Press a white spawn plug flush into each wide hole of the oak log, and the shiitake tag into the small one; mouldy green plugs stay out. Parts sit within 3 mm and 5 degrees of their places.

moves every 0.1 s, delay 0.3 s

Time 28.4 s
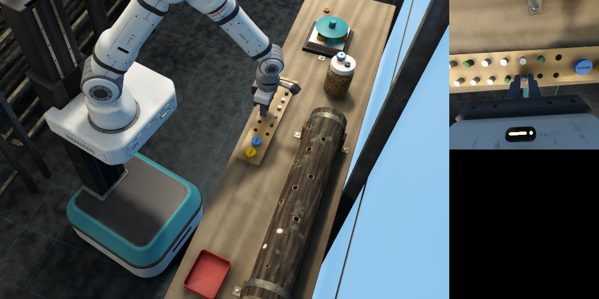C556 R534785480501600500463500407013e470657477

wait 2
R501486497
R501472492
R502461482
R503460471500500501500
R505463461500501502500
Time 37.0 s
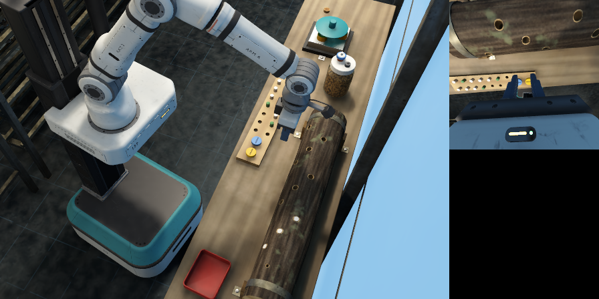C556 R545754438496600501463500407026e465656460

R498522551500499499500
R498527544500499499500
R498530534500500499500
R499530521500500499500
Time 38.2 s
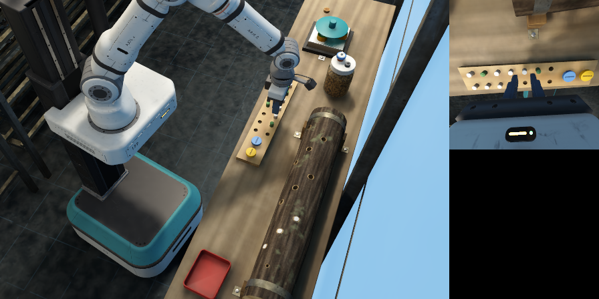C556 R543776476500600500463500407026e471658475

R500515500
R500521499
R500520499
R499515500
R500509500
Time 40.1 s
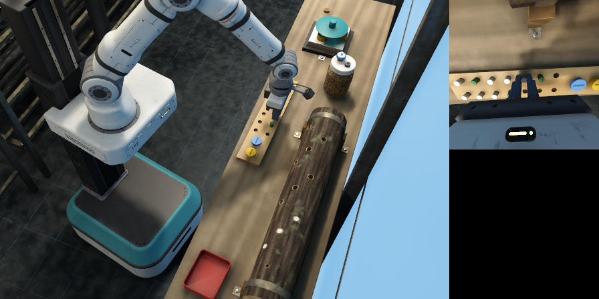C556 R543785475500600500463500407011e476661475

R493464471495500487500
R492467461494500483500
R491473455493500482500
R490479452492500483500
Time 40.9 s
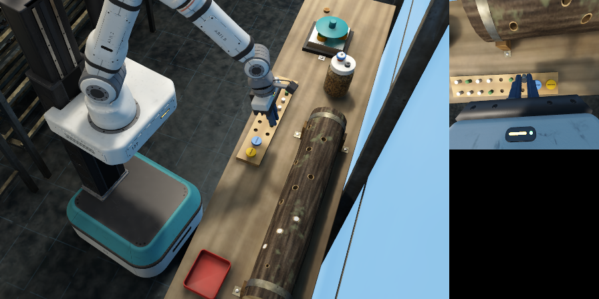C556 R538764452532594488463501407011e452648470

R487489446492500483500
R487488446493500483500
R487488444494501484500
R487488444494501485500
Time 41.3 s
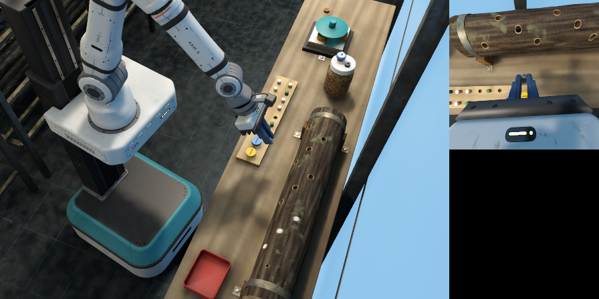C556 R533760432554582479464500407011e441644466

R488490445495502487500
R492493449496502489500
R497498454497502491500
R504503465497501493500
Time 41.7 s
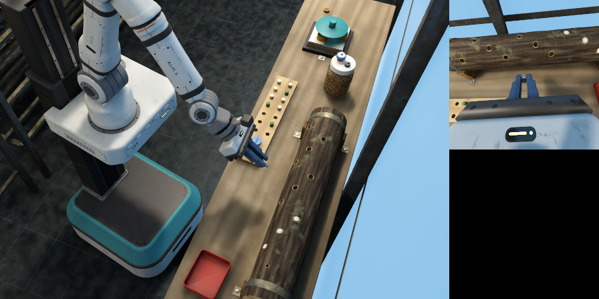C556 R528755410570566473464500407011e438644460

R508506476498500496500
R507505488499499498500
R503502496
hold
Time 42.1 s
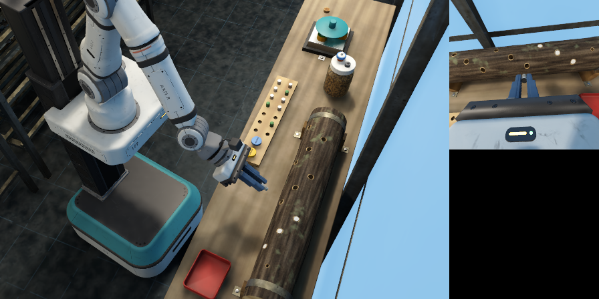C556 R527755393577556469463500407011e440647451

hold
hold
hold
R506503498
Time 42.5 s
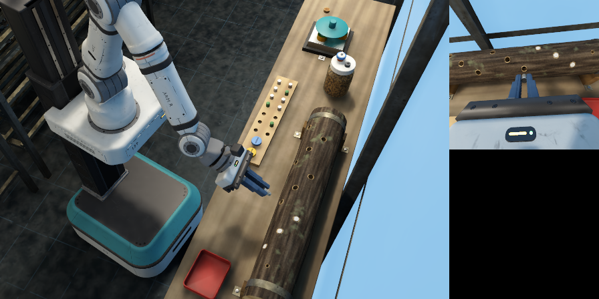C556 R529756391578555470463500407011e443648447

R512506495
R516509493
R515509494
R513508495
R511507496
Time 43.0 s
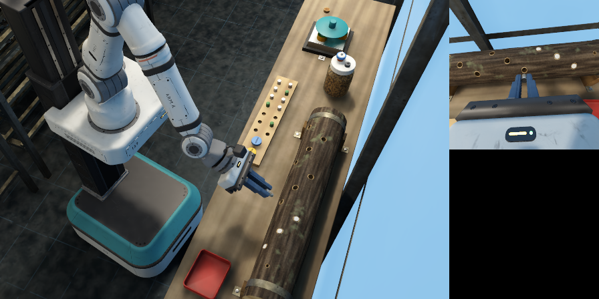C556 R531757390578555470463500407011e445649446

R510507496
R508506497
R507505497
R508505497
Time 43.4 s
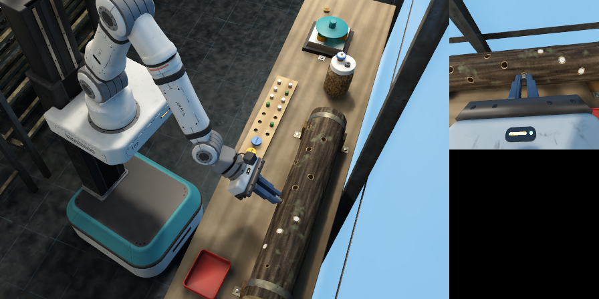C556 R537761388578555470463500407011e450652443

hold
hold
hold
R503501499500500500510
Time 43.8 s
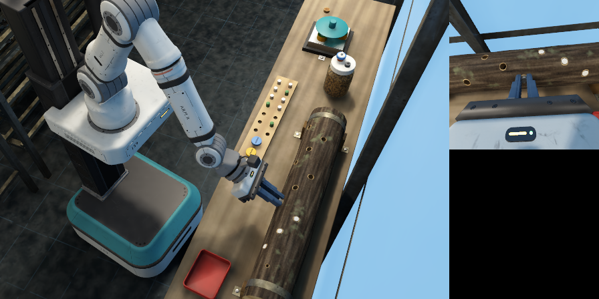C556 R539762387578555469463500407011e452654441

R501500500500500500507
R500499500
R498498501
R494496502
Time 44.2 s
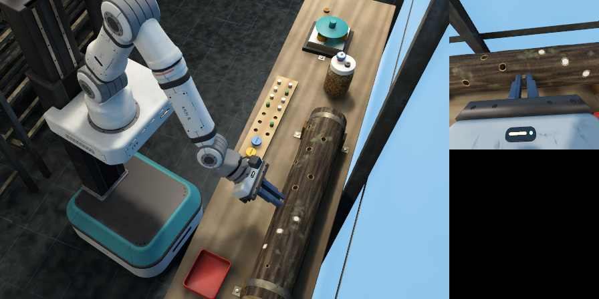C556 R539762387577556469463500407013e452654441

R492494503
R494495503
R498498501
hold
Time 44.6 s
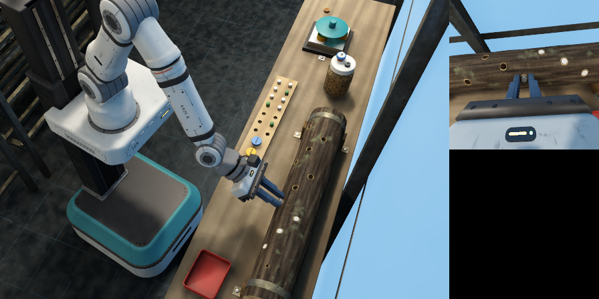C556 R538761387577555469463500407018e451653442

R500500500500500500482
hold
hold
hold
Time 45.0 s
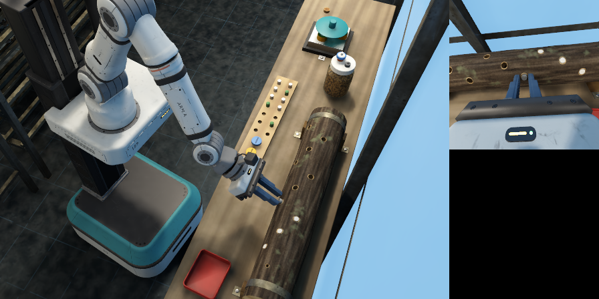C556 R537761388577555469463500407018e450652443

R500500499
R504503498
R508506497
R510507497
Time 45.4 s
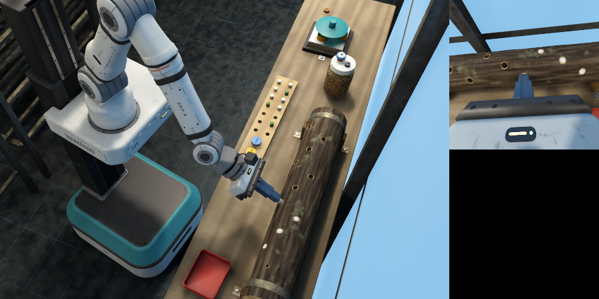C556 R537761388577555469463500407000e450652443

R512508496
R513509495
R514510495
R514510495
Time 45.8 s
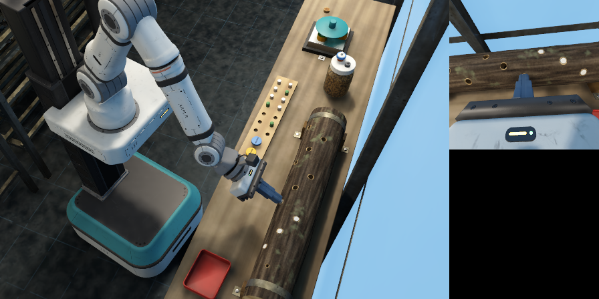C556 R538761387577555469463500407000e451653442

R514509495
hold
hold
R497497503
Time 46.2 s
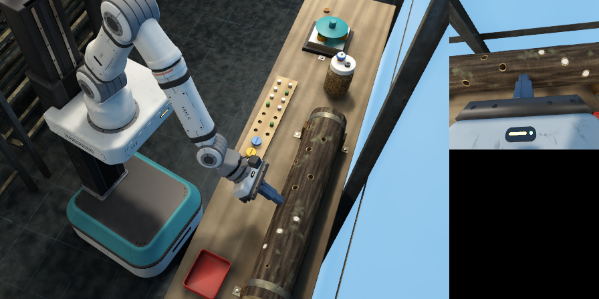C556 R539762387577555469463500407000e453654441

R483488514501500501500
R479485533502500504500
R485487550503500508526
R500498558504499511500
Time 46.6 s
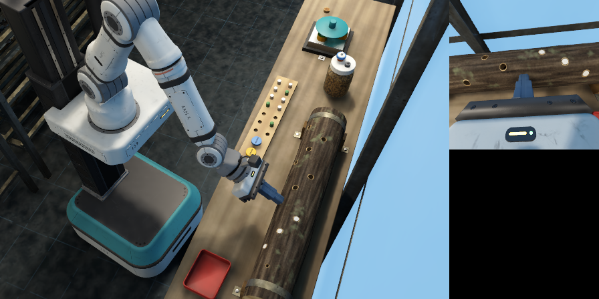C556 R538762388577556469463500407000e452654442

R507505559505498513500
R509507559506499514500
R510507559507500516500
R511508559507500516500
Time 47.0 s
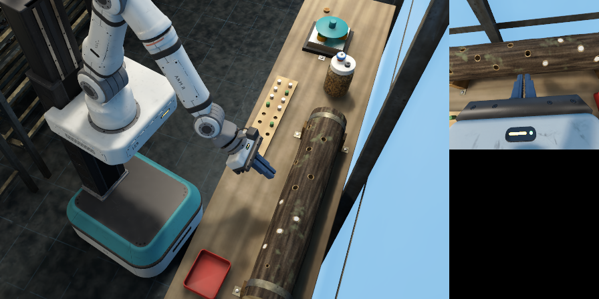C556 R534758407570566472463500407009e444647454

R510508558507500517500
R510508559507501517500
R510508560508501517500
R509508558508501517500
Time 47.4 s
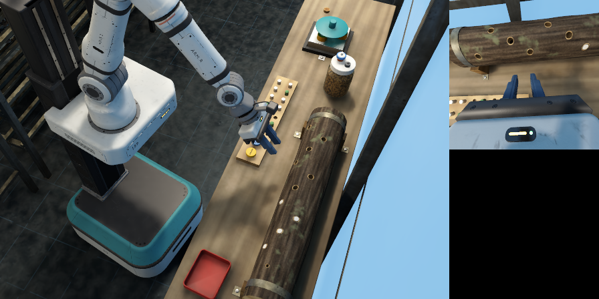C556 R538761431554581479463501407026e445645463

R509509557509500518500
R509510557508500517500
R510511556508499516500
R509514551506498515500
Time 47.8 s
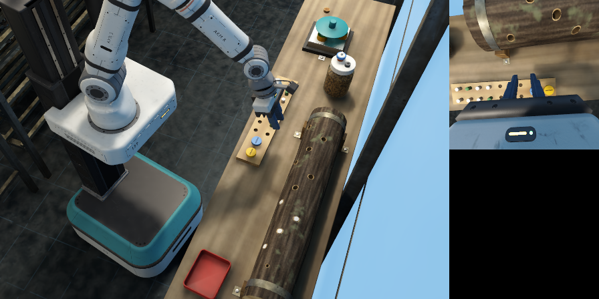C556 R542764455532594487461501408026e451647470

R508516544505498513500
R505519531504499511500
R502519519503500508500
R501513509502500505500
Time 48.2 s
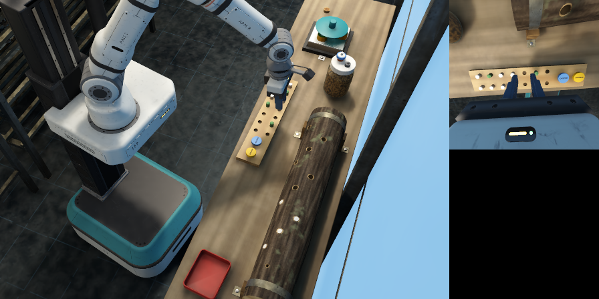C556 R546769476510599497463501407026e464653476

hold
hold
hold
hold
